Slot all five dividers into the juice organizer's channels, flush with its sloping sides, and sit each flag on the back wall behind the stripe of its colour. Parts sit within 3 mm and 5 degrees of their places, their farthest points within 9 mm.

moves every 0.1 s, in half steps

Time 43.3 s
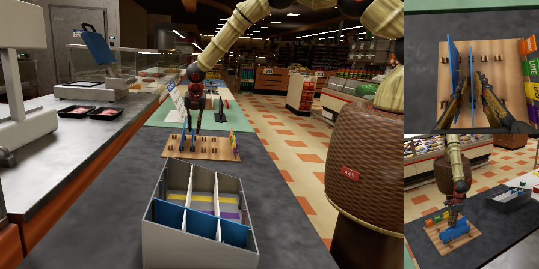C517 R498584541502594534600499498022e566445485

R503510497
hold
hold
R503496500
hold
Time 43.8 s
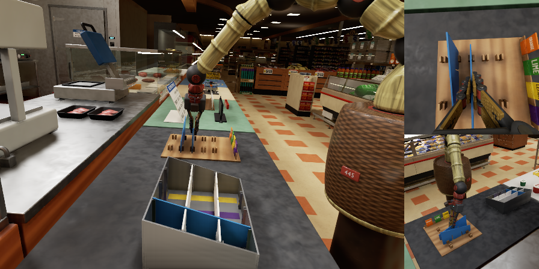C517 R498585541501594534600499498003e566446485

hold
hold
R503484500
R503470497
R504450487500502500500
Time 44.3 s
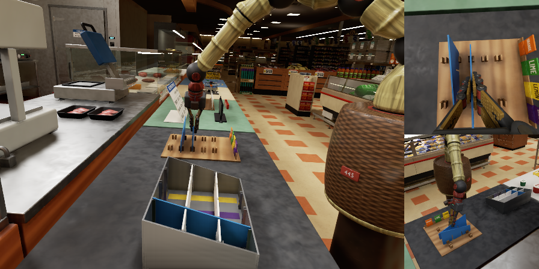C517 R498582541502594534600499498003e566444484

R505438470500508500500
R507440439500518500500
R508448410500528500500
R510458393499532499500
R510462390499534499500
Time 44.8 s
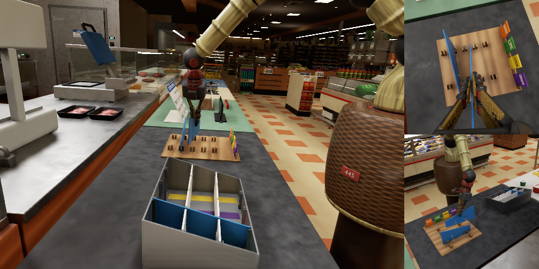C517 R499569521508594534597500478003e568433474

R511466392499534499500
R511466392497534500500
R511468389497534500500
R511468389499534499500
R510468388499534499500
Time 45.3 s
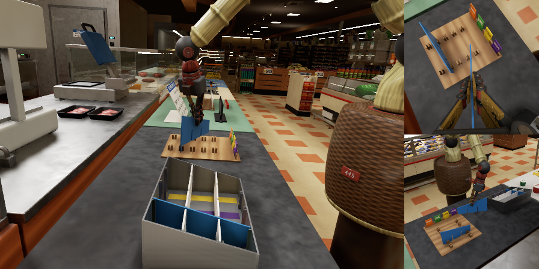C517 R502561492518594530586500449003e568426459

R510470388499534499500
R511470389499534499500
R511470389499534501500
R511468389499536501500
R512470387499536499500
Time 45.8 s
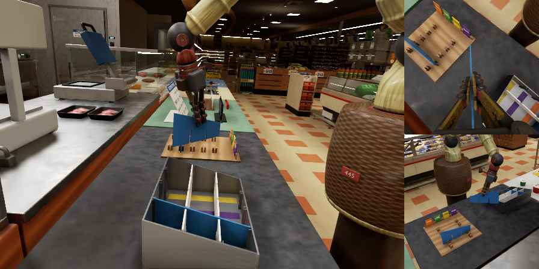C517 R504553463526594523566500425003e568422445

R510470388499534499500
R510470388497534500500
R510468388497536500500
R510470388497536500500
R510474388499534499500
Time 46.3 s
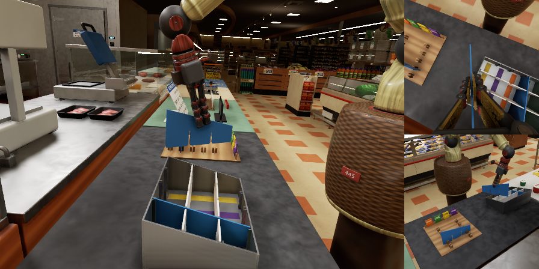C517 R506546434532594514540500408003e570419434

R511476386499534499500
R511480386497536500500
R509486385497536500500
R511498386497534500500
R510512390497534500500
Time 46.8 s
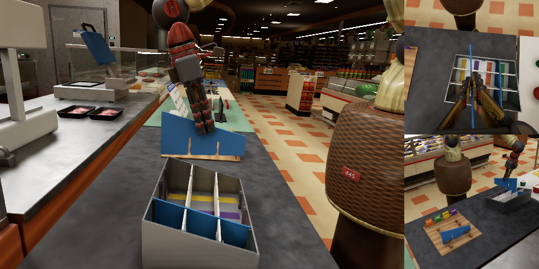C517 R508543404535594504510500401003e571420422

R507530412497528500500
R504544439499520499500
R504542469
R502532489499506501500
R503514500
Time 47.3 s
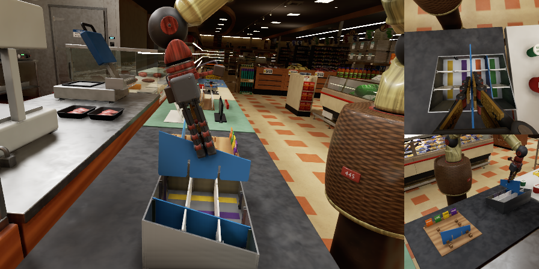C517 R508553392535594499497500400003e568426416

hold
R504496501
hold
hold
hold
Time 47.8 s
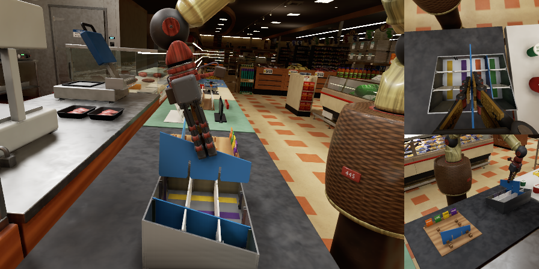C517 R509553392535594499497500400003e568426416

R500498503
hold
hold
hold
R504504504499500499500
R506512505500500497500
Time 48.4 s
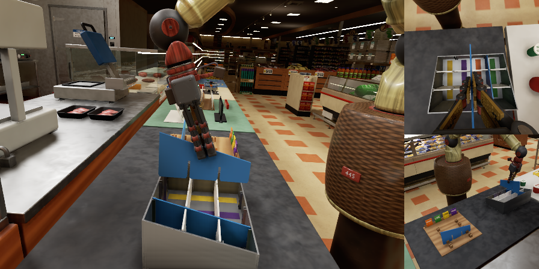C517 R509554393535594498497499400003e567427417

R505516507
R502516504
R503516503
R504520501
R503526500
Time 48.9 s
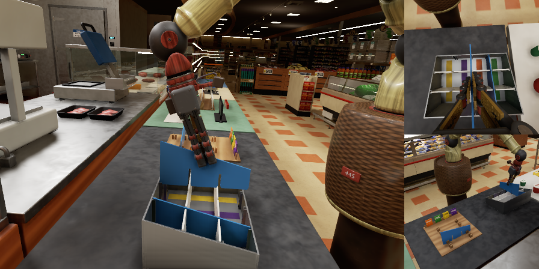C517 R509560393536593499497500400003e566430416

R501534501
R501542501
R501548501
R501552501
R501550501
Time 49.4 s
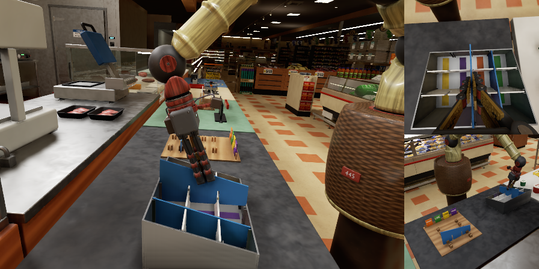C517 R509572393537593499497500400003e562439415

R503548503
R503544503
R503536503
R501528501
R501518501
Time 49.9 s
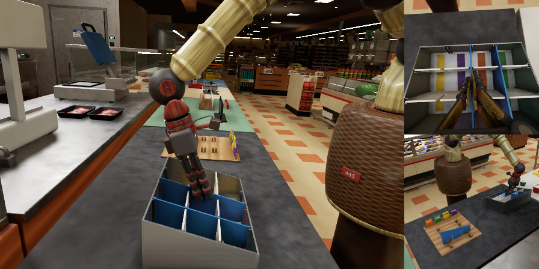C517 R509584393537593499497500400003e559447415

R503510503
R503504503
hold
hold
R501498501500500500516
hold
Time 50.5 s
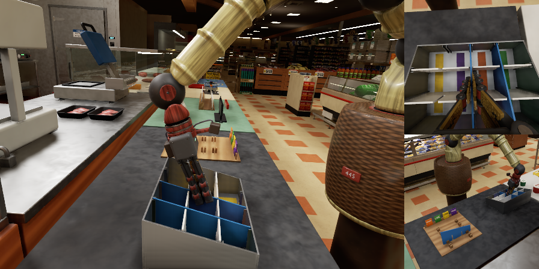C517 R509585393536593499497500400003e558448415

hold
hold
hold
hold
R504496501
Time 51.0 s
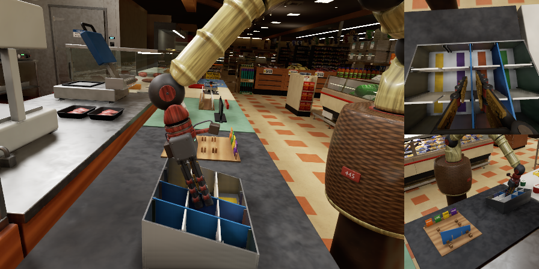C517 R509586393536593499497500400022e558448415

hold
R503490500
R501480501
R501460501
R502438504500498500500
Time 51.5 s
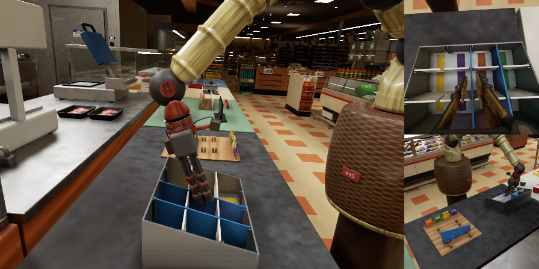C517 R509582393536593499497500400022e559445415

R498424523500492500500
R494426554500484497500
R492438581501476496500
R485456600501470496500
R485472610501468496500
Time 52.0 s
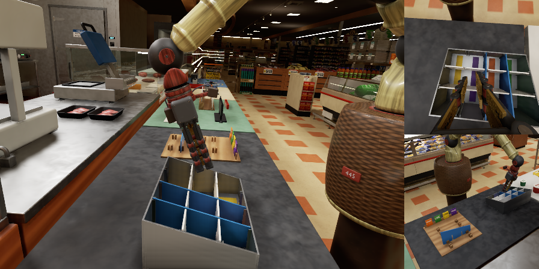C517 R507566408537593505514499401022e562435422

R486482611501466496500
R486488611501464496500
R486490611504464496500
R486494611504466496500
R486498611505466497500
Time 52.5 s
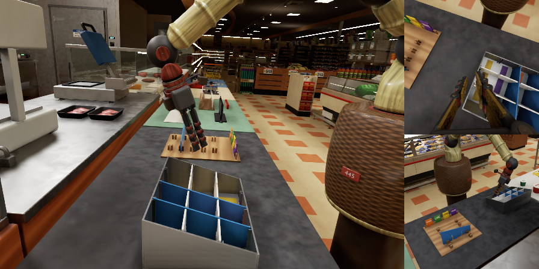C517 R502563438538591516543498410022e560435433

R486500611504464498500
R486500611504464498500
R486500611505464497500
R487500610505466497500
R485500610504466498500
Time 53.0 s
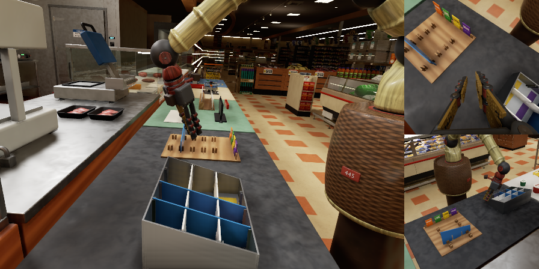C517 R498564468533590530569498427022e559437444

R485500610504464498500
R486502608504464498500
R486502608506464500500
R485500610506464500500
R485500610506464500500
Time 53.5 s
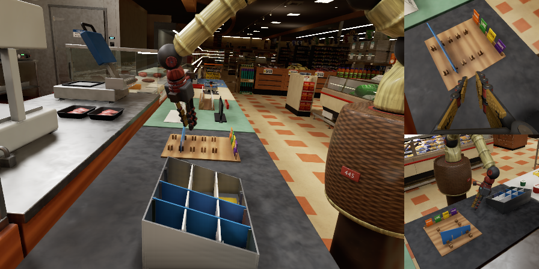C517 R493565497524588541588498453022e560438456

R485502610506466500500
R486504608506466500500
R484506607506464500500
R484510607506464500500
R487512598506468500500
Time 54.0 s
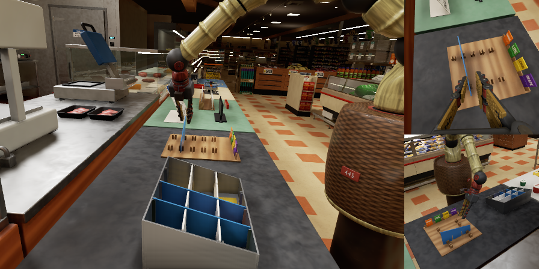C517 R488567526511587549598498482022e561442469

R489516584504472501500
R492518560504480501500
R496520534503488503500
R498512514501494501500
R503506503
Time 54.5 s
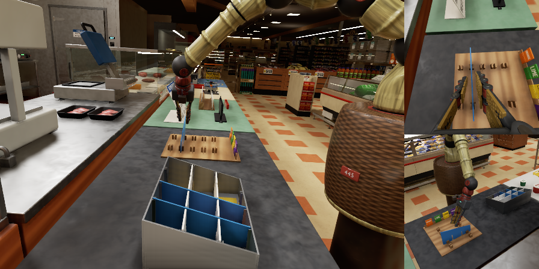C517 R485572541503586552600498497022e562446476

R501498499501498501500
hold
hold
R504506498
R504520498
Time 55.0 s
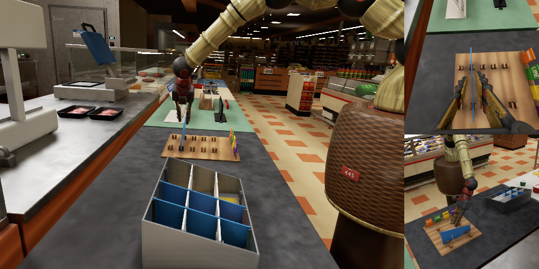C517 R485573541502585552600499498022e562447476

R504538498501500501500
R503546497
R503544497
R501530499501500501478
R504518498
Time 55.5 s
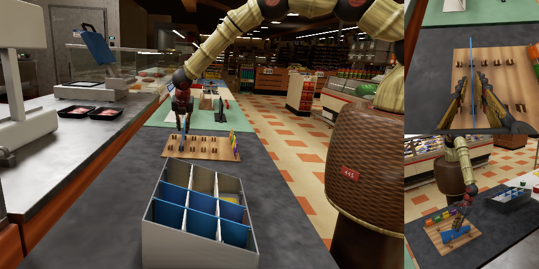C517 R485584541502585553600499498022e559455477

R505510497
R504502498
hold
R503496500
hold
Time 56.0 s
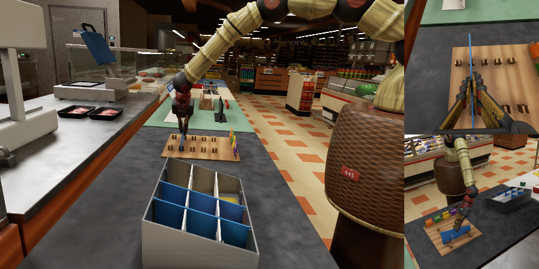C517 R486586540501585553600499498004e559456477

hold
hold
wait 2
R505494497
hold
hold
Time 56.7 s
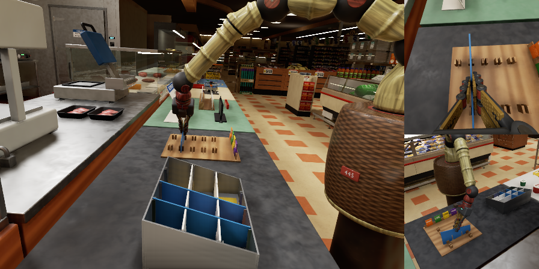C517 R486586540501585553600500498003e559456477

hold
R503482500
R503468497500498500500
R506450487500496500500
R510442471500490500500
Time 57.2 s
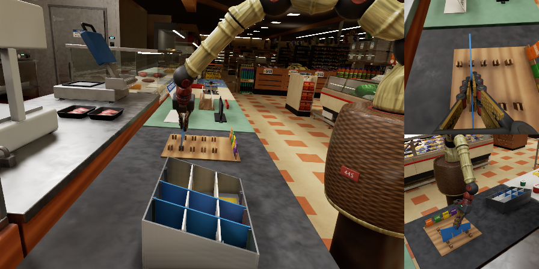C517 R486579539500585553600500500003e560451476

R514442440500478500500
R518450411500470500500
R523462394499464499500
R523468391499462499500
R521472393499464499500
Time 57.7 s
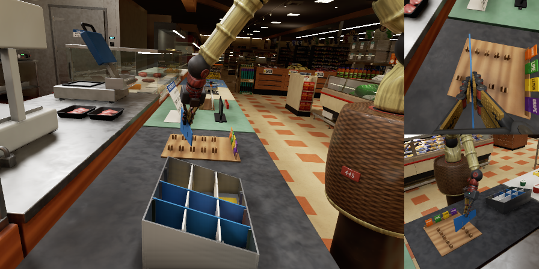C517 R491569515484585551595500530003e568432464

R521472393499464499500
R521474393499462499500
R523474391499462499500
R525474391500462500500
R523474391500462500500
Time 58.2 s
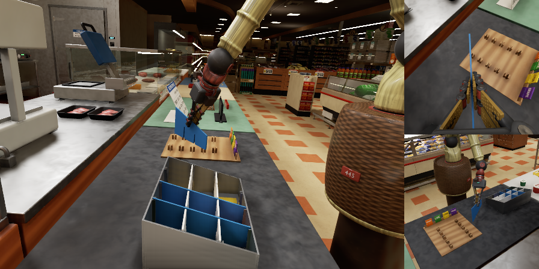C517 R496562486468585543579500561003e579419451

R523476391499462499500
R523476391499462499500
R523476391500462500500
R523476391500462500500
R523476391499462499500
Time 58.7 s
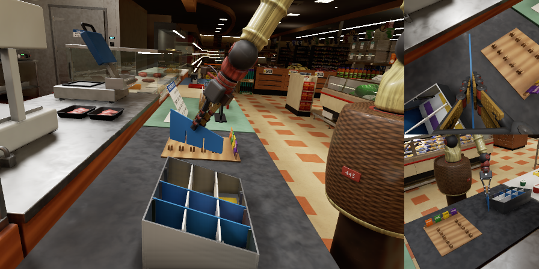C517 R502557458456585529554499584003e590411440

R523476391499462499500e522476466
R523478391499460499500e524480468
R520478391500460500500e527486467
R524484393500462500500e524490468
R520484394499464501500
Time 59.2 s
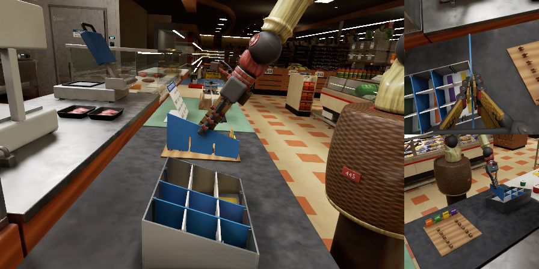C517 R507552429449585513522498598003e600406431

R519492407497466500500
R514498424499472499500
R510506450499480499500
R504512471499488501500
R502508489
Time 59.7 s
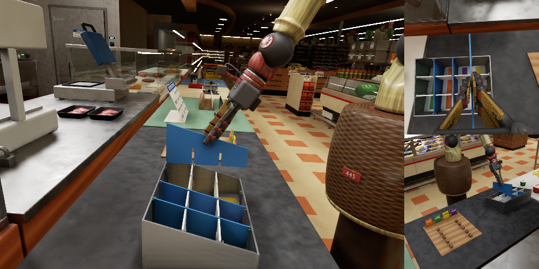C517 R510554414447585502503499600003e604408427

hold
hold
hold
hold
hold
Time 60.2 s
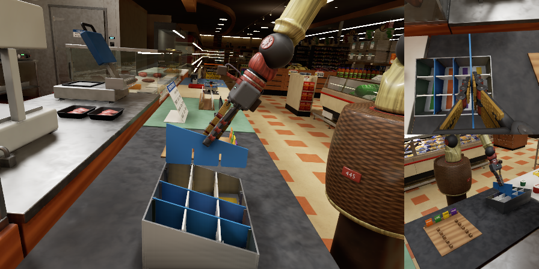C517 R510554414447585502503499600003e604408427

R500498503
R500498506
hold
hold
hold
R503498500
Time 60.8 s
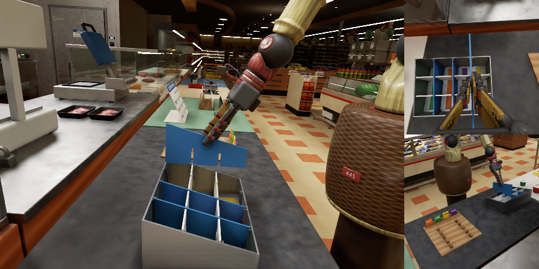C517 R510554414447585502503499600003e604408427

R503502500
R501510501
R501516501
R501516501
R501516501
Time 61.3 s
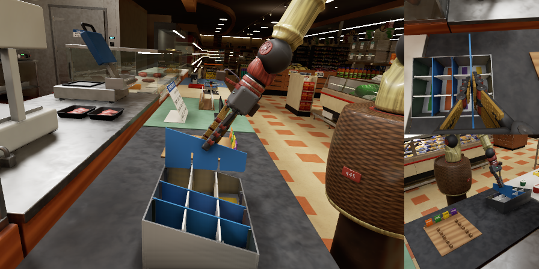C517 R510557414447585502503499600003e604412427

R501518501
R504524501
R503530503
R501538501
R501546501
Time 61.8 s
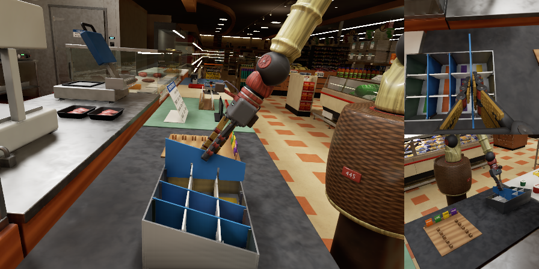C517 R509566414447585502503499600003e603419427

R504550501
R504550501
R504548501
R501546501
R503542503
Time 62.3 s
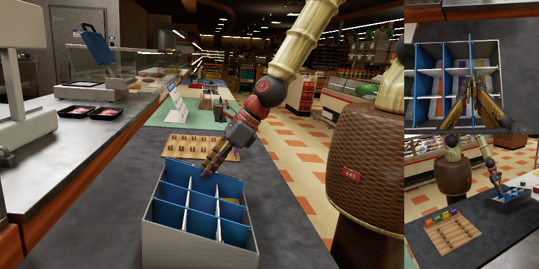C517 R510580414447585502503499600003e601432426

R503534503
R504522501
R501514501500500500500
R501508501
hold
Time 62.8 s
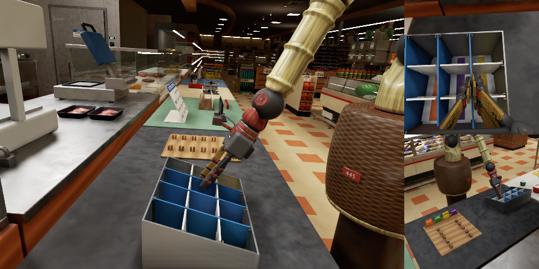C517 R509586414447585502503499600003e601439426

hold
R504500501500500500516
hold
hold
hold
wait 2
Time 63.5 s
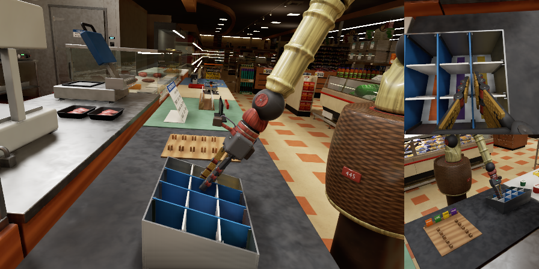C517 R510587414447585502503499600016e601439426

hold
R501496501
R501494501
R501484501
R503472503
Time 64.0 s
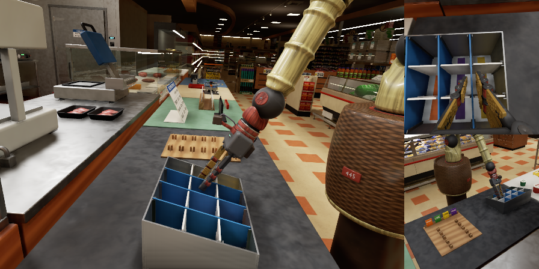C517 R510585414447585502503499600022e601438426

R505452507500504500500
R507438517500508500500
R515446543499518499500
R525466571500530497500
R530480586501538499500
